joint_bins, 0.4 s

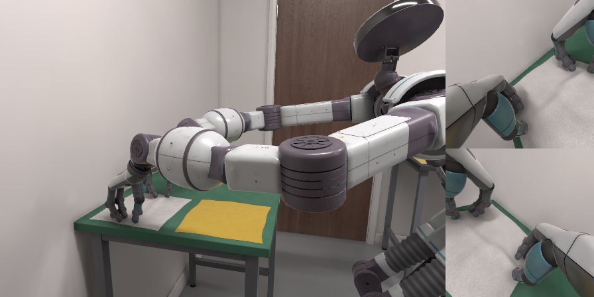R joints 113 10 -88 71 52 -66 58, 907 154 21, -1 0 -100, 98 18 -1, 26, tips 22 35 154, 30 75 155, 6 87 154. L joints 107 52 -79 79 -112 54 -159, 918 357 21, 0 1 -100, -99 17 0, 27, tips 21 -31 153, 30 -79 154, 6 -78 154. Torso joints 372. Base. Camera 428 1098 413, 24 -95 -21, -97 -25 0

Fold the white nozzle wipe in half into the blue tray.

128 128 128 128 128 128 128 38 128 128 128 128 123 128 128 128 128 128 128 128 128 128 128 128 6 128 126 128 128 132 128 128 133 128 128 128 128 128
